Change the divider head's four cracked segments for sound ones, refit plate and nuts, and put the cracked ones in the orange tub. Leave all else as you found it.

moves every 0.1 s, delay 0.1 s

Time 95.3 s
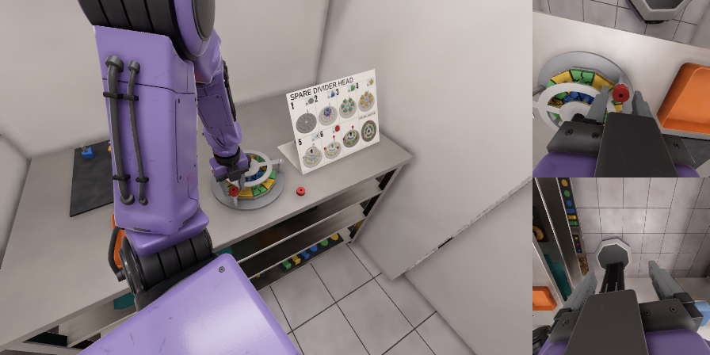C548 R591566253500600500561500421094e591530171 L474638362500600500410500456044e474512318 E552548

L500504500
hold
hold
L500500500500500500460
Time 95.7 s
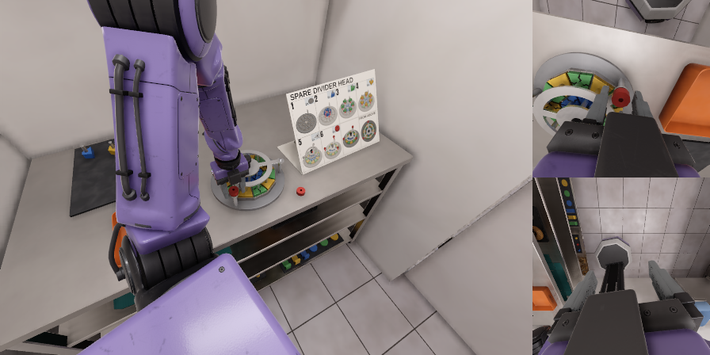C548 R591566253500600500561500421094e591530171 L473640362500600500410500456044e474513319 E552548

L500500500500500500460
L500500500500500500470
hold
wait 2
L500500500500476500500
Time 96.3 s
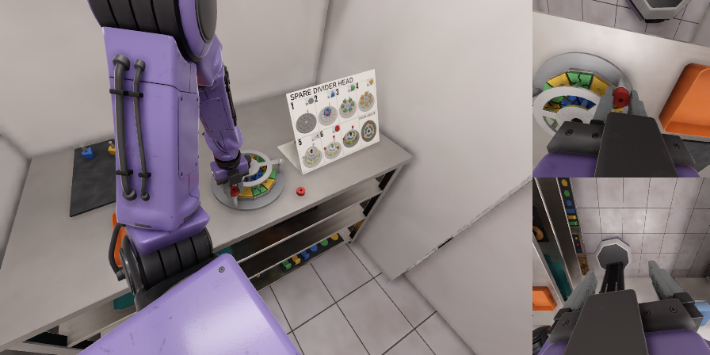C548 R591566253500600500561500421094e591530171 L473640362500600500410500456030e474513319 E552548

L500500500500452500500e524503496
L500500500500433500500
L500500500500427500500
L500500500500426500500e534508495
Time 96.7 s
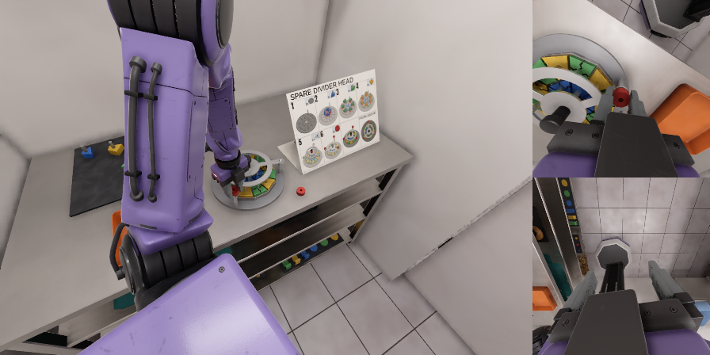C548 R591566253500600500561500421094e591530171 L473639362500600500444500417030e482514318 E552548

L500500500500426500500
L500500500500426500500
L500500500500426500500e533512495
L500500500500426500500
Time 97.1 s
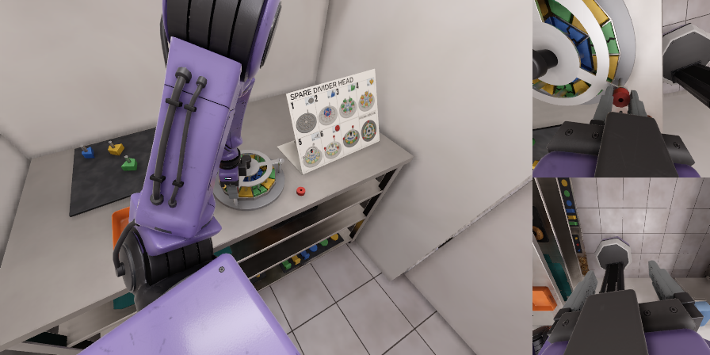C548 R591566253500600500561500421094e591530171 L474639362500600500527500404030e493517316 E552548

L500499499500427500500
L500499499500427500500e527513495
L500499499500426500500
L500499499500426500500
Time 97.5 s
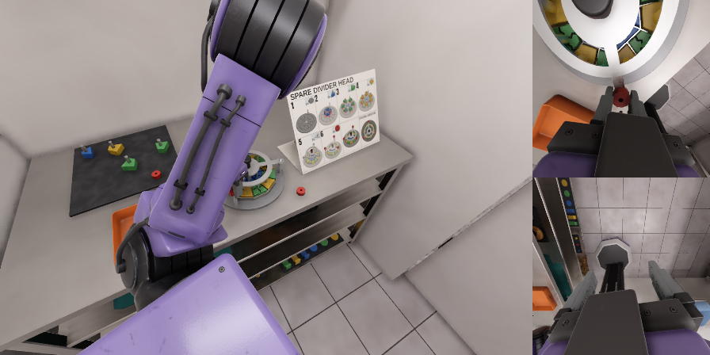C548 R591566253500600500561500421094e592530170 L474639362500600500590500457030e502521314 E552548

L500499499500426500500e520513497
L500499499500426500500
L500499499500426500500e517513497
L501499499500426500500
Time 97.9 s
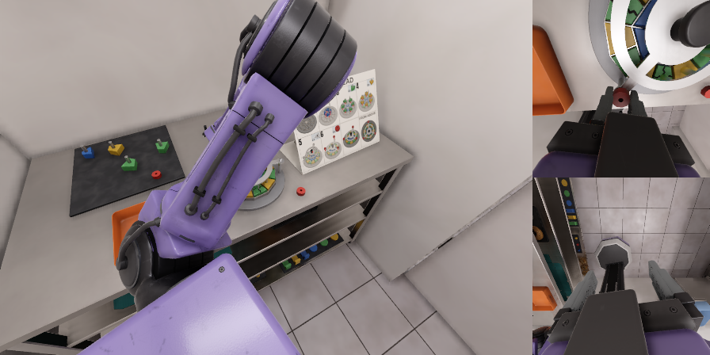C548 R591566253500600500561500421094e592530170 L473640362500600500591500541030e508526313 E552548

L501499499500426500500e513511497
L501499499500426500500
L501499499500426500500e510509498
L501499499500426499500
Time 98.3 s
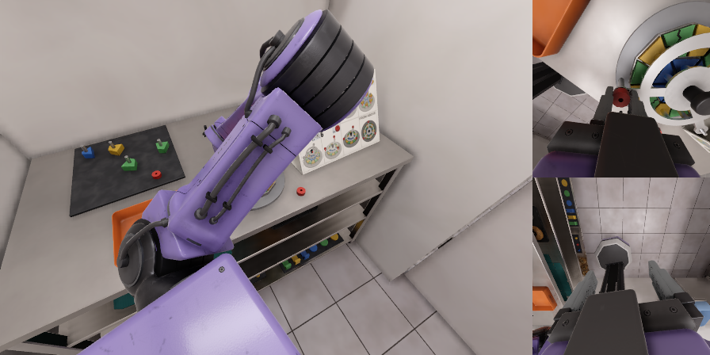C548 R591566253500600500561500421094e592530170 L474639362500600500529500596030e512529312 E552548

L501499499500426499500e508508499
L501499500500426499500
L501499500500430500500e507507499
L501499500500450500500
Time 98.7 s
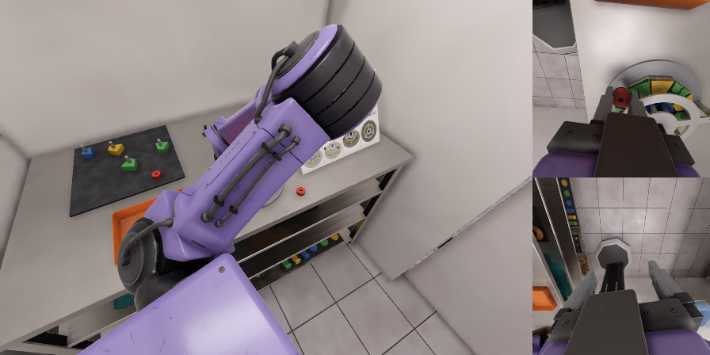C548 R591566253500600500561500421094e592530170 L473639362500600500446500584030e515531312 E552548

L501499500500473500500
hold
hold
hold
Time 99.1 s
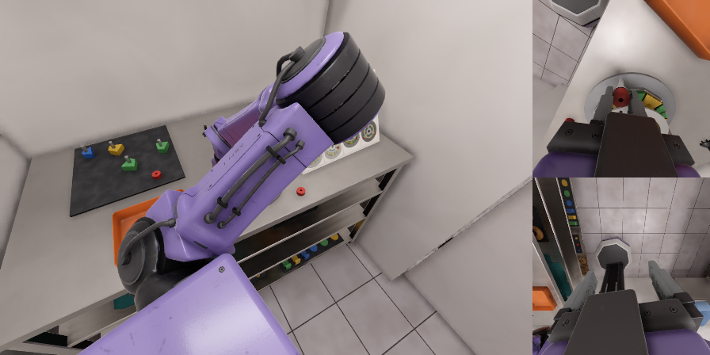C548 R591566253500600500561500421094e592530171 L474639362500600499421500561030e515532312 E552548

hold
L501500500500500500510
hold
hold
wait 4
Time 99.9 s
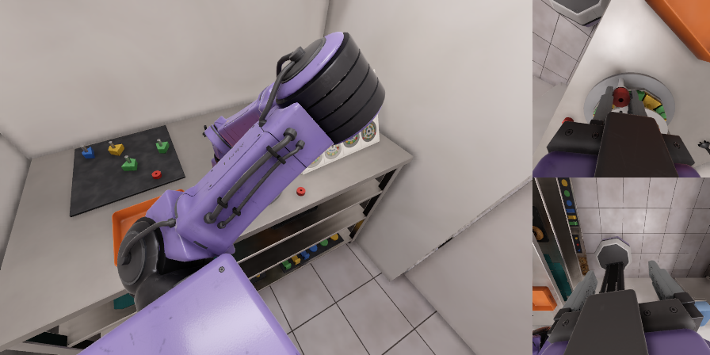C548 R591566253500600500561500421094e592530171 L474640362500600499421500561040e515532312 E552548

hold
L499499500500514500500e491492501
L499499500500536500500
L500500500500557499500
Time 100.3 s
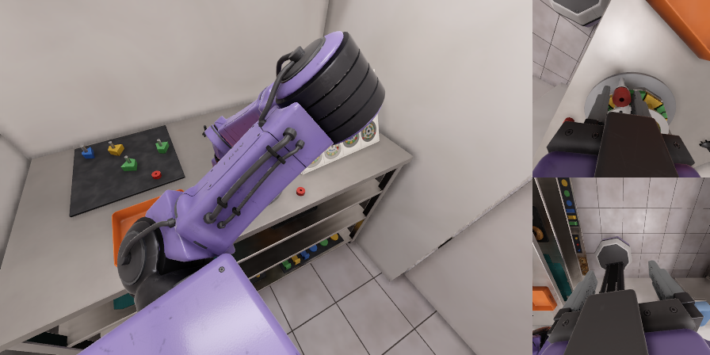C548 R591566253500600500561500421094e591530171 L474639362500600500423500563040e515531312 E552548

L500500500500569500500
L500500500500573500500e487489503
L500500500500574500500
L500500500500574500500e486490502
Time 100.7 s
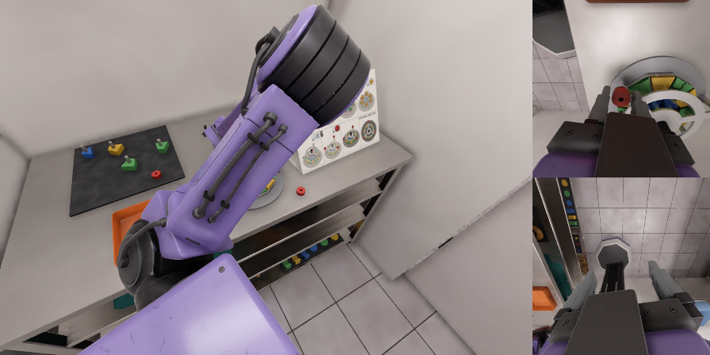C548 R591566253500600500561500421094e591530171 L474639362500600500494500600040e508526313 E552548

L500500500500574500500
L500500500500574500500e484489502
L500500499500574500500
L500499500500574500500e484490503
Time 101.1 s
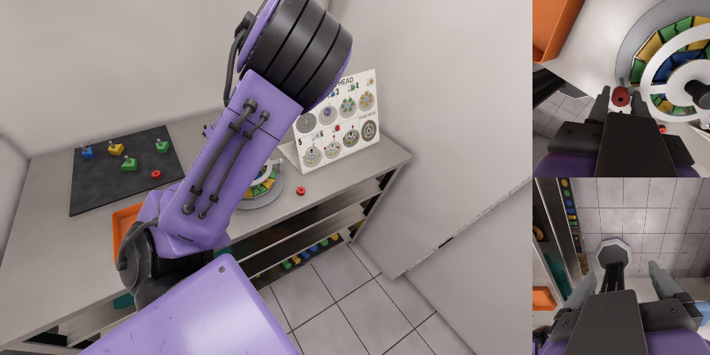C548 R591566253500600500561500421094e591530171 L474639362500600500572500570040e503522314 E552548

L500500500500574500500
L500500500500574500500e482491503
L500500500500574500500
L499500500500574500500
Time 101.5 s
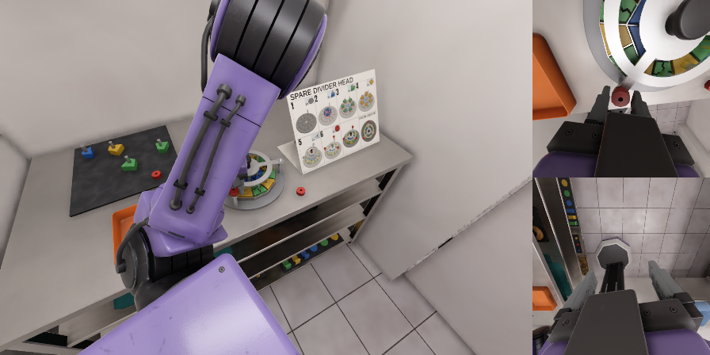C548 R591566253500600500561500421094e591530171 L474639362500600500600500502040e498519315 E552548

L500500500500574500500
L500500500500574500500e471490504
L500499500500574500500
L500499500500574500500
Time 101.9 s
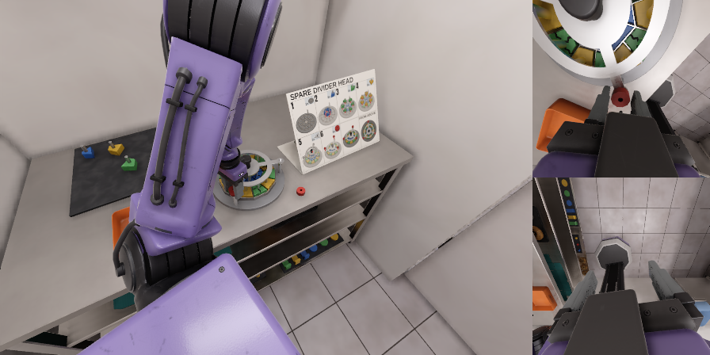C548 R591566253500600500561500421094e591530171 L474639362500600500558500419040e486515317 E552548

L501500500501574500500
L500500500501574500500
L500500500501573500500e470496504
L500500500500573500500
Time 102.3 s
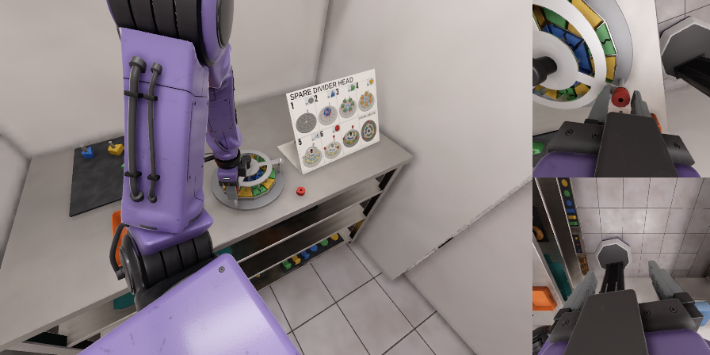C548 R591566253500600500561500421094e591530171 L473639362501600500476500403040e474512318 E552548

L500500500500573500500
L500500500500561500500
L500500500501538500500
L500500500501517500461
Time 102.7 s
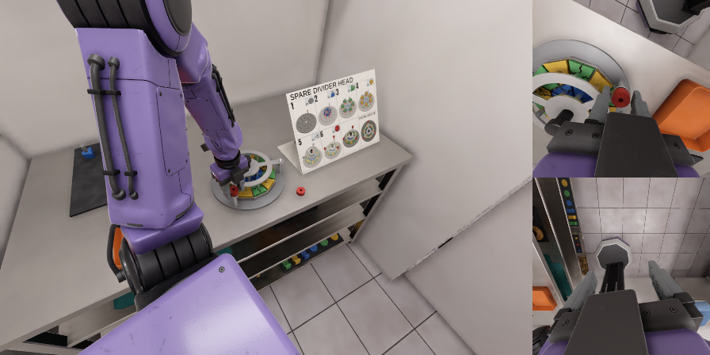C548 R591566253500600500561500421094e591530171 L473639362501600499414500449040e465512320 E552548

hold
hold
hold
L501500500500486500500
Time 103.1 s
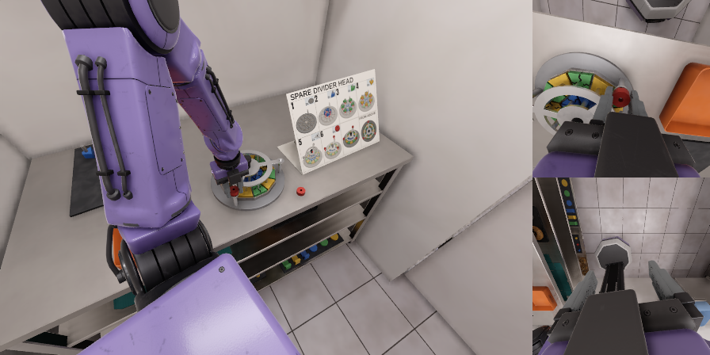C548 R591566253500600500561500421094e592530171 L473639362500600500410501457030e464512320 E552548

L500499499500464500500
L500499499500442500500
L500499500500431500500e535501495
L500499500500427500500
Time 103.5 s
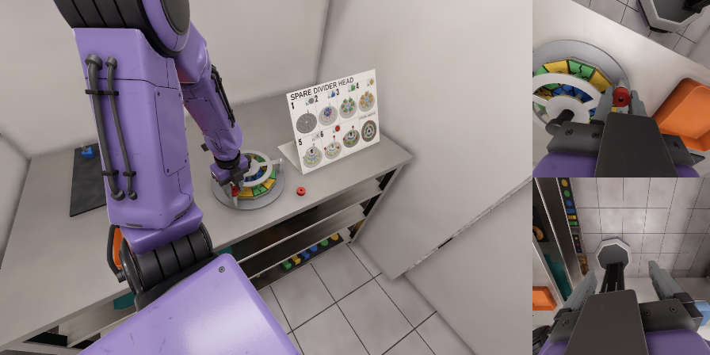C548 R591566253500600500561500421094e592530170 L474639362501600500436501423030e471512319 E552548

L500499500500427500500
L500499500500426501500
L500499500499426501500
L500499499499426500500e536509495
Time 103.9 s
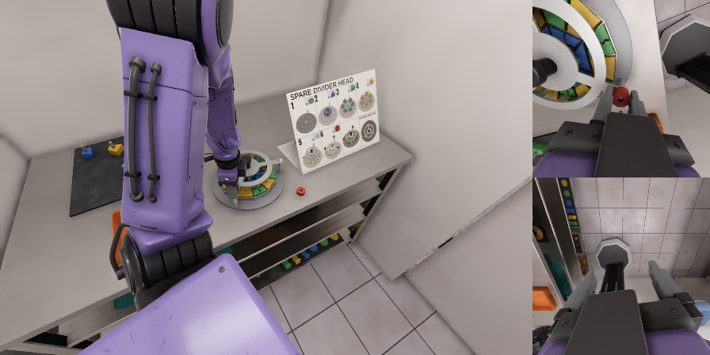C548 R591566253500600500561500421094e592530171 L474639362500600501516500401030e483514317 E552548

L500499499500427500500
L500499499500427500500
L500499499500426500500
L500499499499426500500e531514496
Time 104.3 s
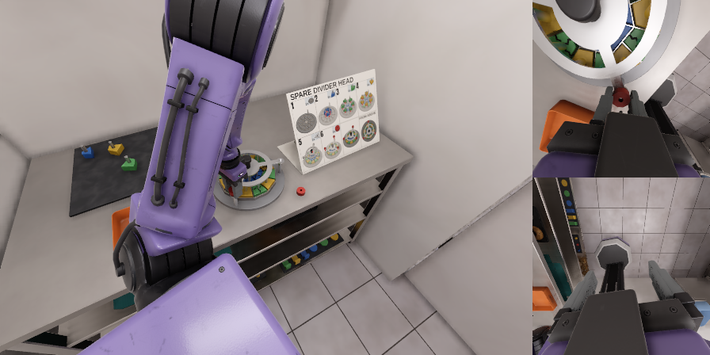C548 R591566253500600500561500421094e591530170 L474639362500600500585500448030e493517315 E552548

L500499499499426500500
L500499499499426500500
L500499499500426500500
L500499499500426500500e522513496
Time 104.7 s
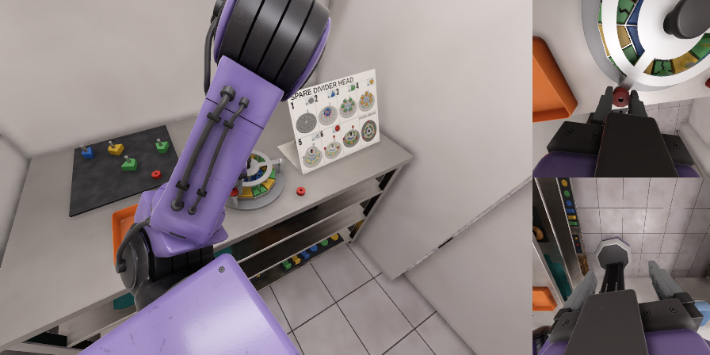C548 R591566253500600500561500421094e591530170 L473639362500600500595500531030e502521314 E552548

L500499499500426500500
L501499499500426500500
L501499499500426500500e516512497
L501499499500426500500
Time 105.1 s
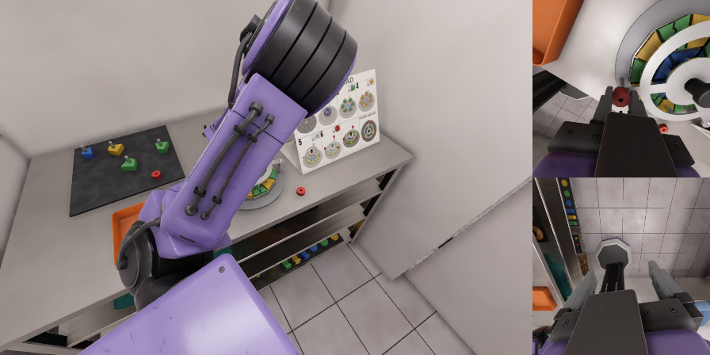C548 R591566253500600500561500421094e592530170 L473639362500600500538500592030e508525313 E552548

L500499500500426500500e514511497
L500499500500426500500
L500499500500426500500e511510497
L500499499500439500500
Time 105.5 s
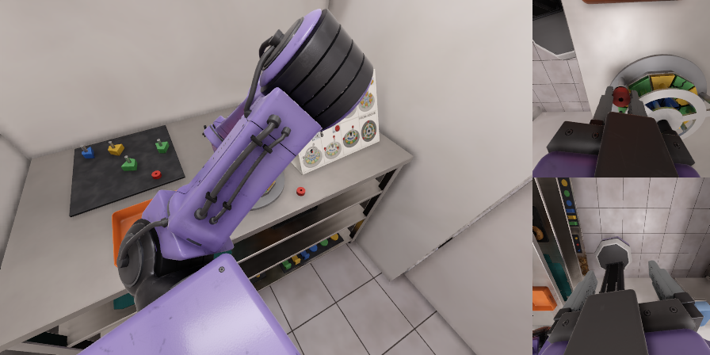C548 R591566253500600500561500421094e591530171 L473639362500600500455500589030e512529312 E552548

L500499499500462500500
hold
hold
hold
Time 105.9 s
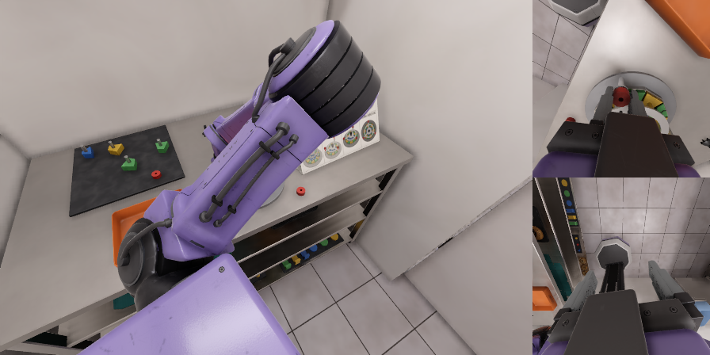C548 R591566253500600500561500421094e591530170 L473639362500600500421500562030e513530312 E552548

hold
L500499499500500500510
hold
hold
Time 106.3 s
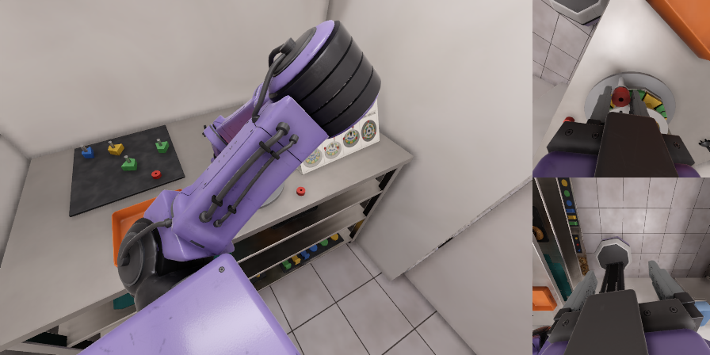C548 R591566253500600500561500421094e591530171 L474639362500600500421500562040e513529312 E552548

hold
L500501501500513500500
L500501500500536500500e497498502
L500500500500557500500
